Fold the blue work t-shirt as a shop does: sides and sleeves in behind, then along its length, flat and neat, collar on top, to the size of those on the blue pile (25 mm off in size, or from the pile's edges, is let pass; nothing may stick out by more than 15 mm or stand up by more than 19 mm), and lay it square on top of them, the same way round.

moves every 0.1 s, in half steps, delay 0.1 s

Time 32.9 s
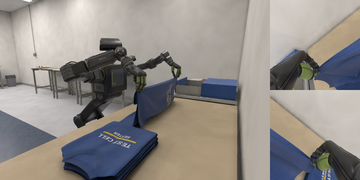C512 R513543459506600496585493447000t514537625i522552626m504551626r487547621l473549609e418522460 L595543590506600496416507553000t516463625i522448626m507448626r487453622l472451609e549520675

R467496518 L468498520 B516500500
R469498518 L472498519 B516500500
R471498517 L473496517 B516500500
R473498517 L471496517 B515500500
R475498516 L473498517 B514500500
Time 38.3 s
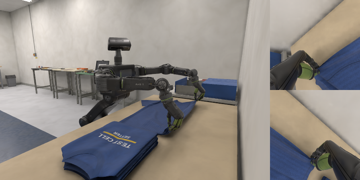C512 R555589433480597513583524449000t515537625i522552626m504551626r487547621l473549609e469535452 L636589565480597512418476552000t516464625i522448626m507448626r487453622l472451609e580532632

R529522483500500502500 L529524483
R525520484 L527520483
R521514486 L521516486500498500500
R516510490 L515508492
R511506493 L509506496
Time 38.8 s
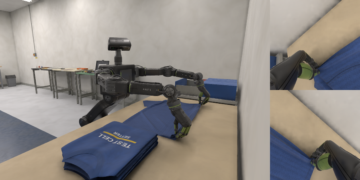C512 R561594429478597514582526449000t515537625i522552626m504551626r487547621l473549609e478538455 L643595560478597514418474551000t516464625i522448626m507448626r487453622l472451609e581536622

L505502497
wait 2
R498498500
hold
Ri497480491 Lt503463482r500499500
R500498500t503523490i498488495m500497497r499506501l498506501 Lt502474489i499508497m498505496r499494500l499495501
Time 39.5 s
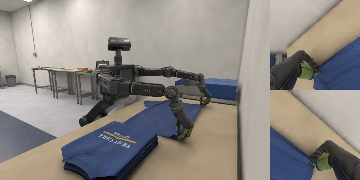C512 R563595428479597514582525449000t515537625i522552626m504551626r487547621l473549609e480539457 L645596559478597513418474551000t516464625i522448626m507448626r487453622l472451609e581536619

Rt501503497i499506499m500511499r499514501l498513501 L500496500t500497497i499494500m498491499r499480502l498484501
R500496500t501487500i499516500m500519501r499522501l499520501 L502496500t499513499i499482499m498483499r500481500l500479500
R502496500t501484500i499518499m501514499r500515500l501519499 L501496498t499517500i499483499
R502496500t500483501i499516499m501511500r501508499 L500496498t499517500i500485499m499488500r501493498l501493499
R502496500t500493500i500507499m500504499r501505499 L500496500t499506500i500494500r500494499l501494499
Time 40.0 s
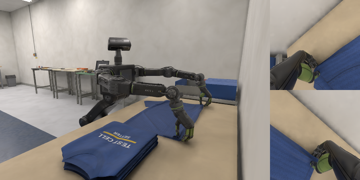C512 R564595428479597514582525449028t515525624i521568626m504568625r487568622l472571610e481539457 L645596559478597514418474551028t515475625i521431626m504432625r487433622l472431610e581536618

R500494500t500499500i500501500m500502500 L500496500t500501500i500499500m500497500
R500494500 L500496500i500501500
R500496500 L500496500l500499500
R502496500t500501500 L502496500
R502496500
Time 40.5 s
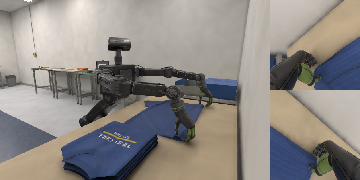C512 R565595427479597514582525449035t515522624i521572625m504571625r487572621l472574609e483539458 L646595559478597513418474551035t515478624i521428625m504428625r487428621l472426609e581536617

L500496498
hold
hold
R498496500
hold
R499496502m500501500r500499500l500499500 L499496502t500499500i500501500r500501500l500501500
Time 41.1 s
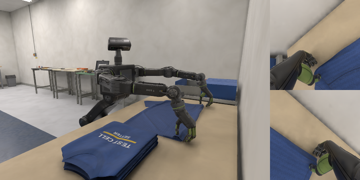C512 R565594427479597514582525449034t515522624i521572625m504571625r487572621l472574609e483539458 L647595558478597513418474551035t515478624i521428625m504428625r487428621l472426609e581536616

R499486502t500505499i500497499m500499500 L499486502500500498500t500494499i500503499m500501499
R497470503498500499500t499500500i500499500m500501500e495480497 L496470501499500496500t500499500i500501500m499500500
R495454503497500495500t500505499i500497500m500499500 L492456502497500495500m500501500
R493444504496500493500t501509498i500495499m500498499 L490444502496500493500
R489436505496500491500t501513497i500494498m500496499 L486434501494500491500
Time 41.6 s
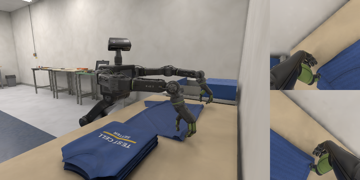C512 R565586427482598511583522449027t515528623i521568625m504571625r487571621l472573609e480534456 L646587558482598512417478551032t515476624i521429625m504429625r487429621l472427609e581532620

R486430510496500491500t500496501i500502500m500500501 L476430502494500491500
R477430514494500491500t499491502 L462428505494500491500e493460547
R469430518494500491500 L452428508494500491500e490462552
R464432519496500491500i500502501 L440430509494500491500
R460436522496500491500 L432436509496500491500
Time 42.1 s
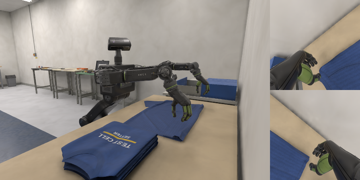C512 R558567431491599506584511448031t515524624i521570625m504570626r487571621l472573609e467527452 L635568559491599506415489552032t515477624i521429625m504429625r487429621l472427609e579523635

R454444524496500491500 L428442510494500491500
R452450524496500491500 L424448511494502491500
R453456526496500491500 L424456511494502491500
R455464526496500491500 L426464508496500493500
R455472526 L426472508
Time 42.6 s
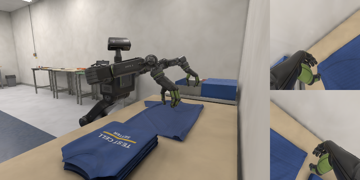C512 R546555437500600500585500447032t515523624i521571626m504570626r487571621l472573609e451524449 L616555562500600500415500553032t515477624i521429625m504429625r487429621l472427609e574519648

R452478524e456492499 L426476508
R451480527 L424480509
R451482529 L421482507498500500500
R453486526 L428486508
R460490522 L438492507
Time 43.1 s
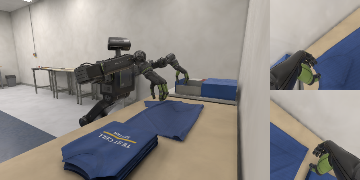C512 R534550444501600500585499447032t515523624i521571626m504570626r487571621l472573609e439524449 L595550564501600499415501553032t515477624i521429625m504429625r487429621l472427609e572517653

R469494516 L451496504e495488503
R478496512 L466496502
R487498507 L482498502
hold
hold
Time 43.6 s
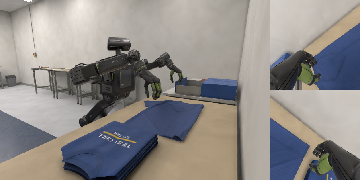C512 R529550446500600500585500447032t515523624i521571626m504570626r487571621l472573609e435524449 L587550564500600500415501553032t515477624i521429625m504429625r487429621l472427609e571515654

hold
hold
hold
B497500500
B486500500
B472500500
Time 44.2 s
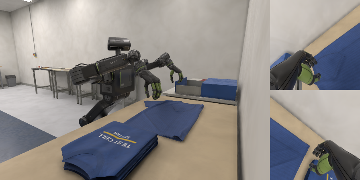C512 R528550447500600501585500447032t515523624i521571626m504570626r487571621l472573609e433524450 L587550565500600500415500553032t515477624i521429625m504429625r487429621l472427609e569515655

B458500500
R488490509498500499500 B448500500
R493494506 B443500500
B442500500
B445500500
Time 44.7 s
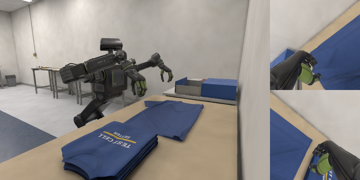C512 R505549461501600500585499447032t515523624i521571626m504570626r487571621l472573609e409524465 L564549579501600499415501553032t515477624i521429625m504429625r487429621l472427609e545515670

B453500500
B463500500
L504500499 B477500500
B491500500
hold
